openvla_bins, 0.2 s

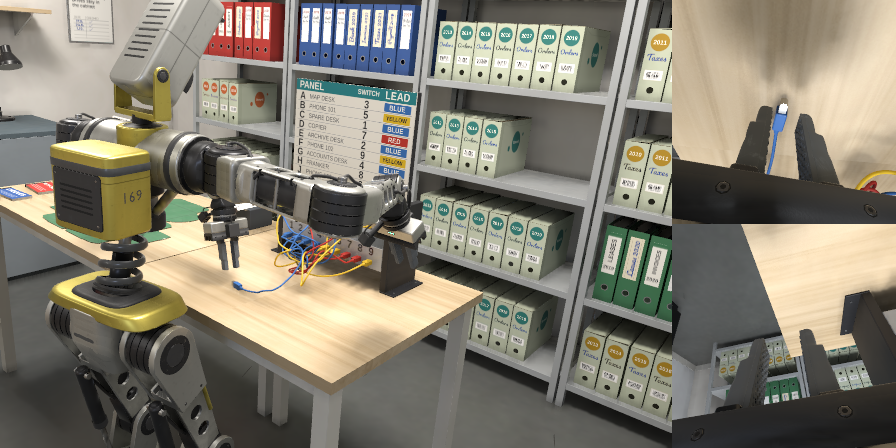R 161 82 1322, 26 73 63, -76 -24 60, 29. L -285 110 1565, 10 99 10, 76 -14 63, 22. Base. Camera 647, 7 -95 -30

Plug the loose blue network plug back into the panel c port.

128 128 128 128 128 128 67 129 137 129 128 128 128 52 128 128 128
